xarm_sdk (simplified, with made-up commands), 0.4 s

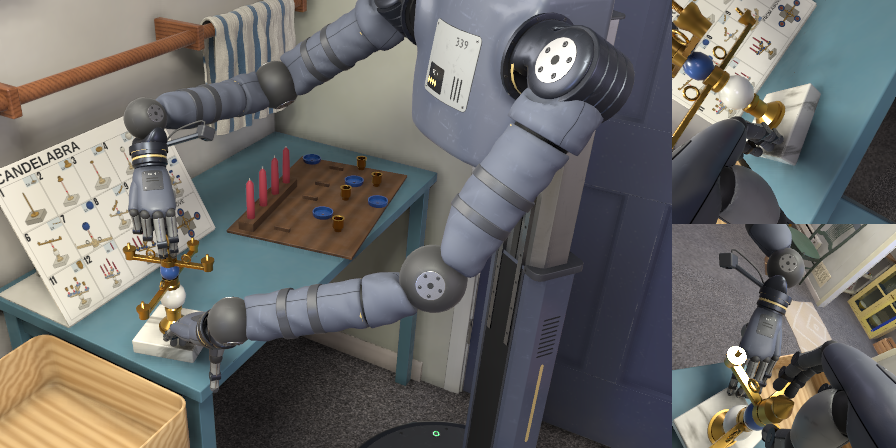R 546 -185 209, 0 0 -100, 17 99 0, 34, tips 15 22 124, 24 71 125, 7 71 125, -10 40 66, -21 39 59. L 528 -67 32, 13 -15 -98, -13 98 -17, 96, tips 15 12 123, 21 -106 124, 4 -106 125, -13 -107 122, -28 -104 102. Base. Camera 735 935 882, -36 -79 -49, -91 40 3
right.set_servo_cartesian([545.9, -185.4, 209.4, -179.9, 0.1, 170.4])
right.set_gripper_position(302)
right.move_thumb(15.1, 21.9, 124.4)
right.move_index(24.0, 71.0, 125.2)
right.move_middle(6.7, 71.1, 125.1)
right.move_ring(-9.6, 40.2, 65.9)
right.move_little(-21.2, 39.2, 59.2)
left.set_servo_cartesian([527.7, -67.5, 32.2, -170.2, 5.9, -171.5])
left.set_gripper_position(850)
left.move_thumb(15.0, 12.1, 123.0)
left.move_index(20.8, -105.6, 123.9)
left.move_middle(4.2, -106.1, 125.3)
left.move_ring(-12.6, -106.9, 121.5)
left.move_little(-28.2, -104.4, 102.2)
base.move(0.0, 0.0, 0.0)

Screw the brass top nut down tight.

right.set_servo_cartesian([546.6, -184.6, 198.4, -180.0, 0.0, 184.9])
right.set_gripper_position(304)
right.move_thumb(15.4, 22.0, 124.4)
right.move_index(24.0, 70.8, 125.1)
right.move_middle(6.7, 71.0, 125.1)
right.move_ring(-9.6, 40.2, 66.0)
right.move_little(-21.1, 39.1, 59.9)
left.set_servo_cartesian([526.2, -66.5, 28.8, -170.9, 5.6, -171.7])
left.move_thumb(15.0, 12.0, 123.1)
left.move_index(20.9, -105.9, 124.0)
left.move_middle(4.3, -104.1, 126.3)
base.move(0.0, -0.1, 0.0)
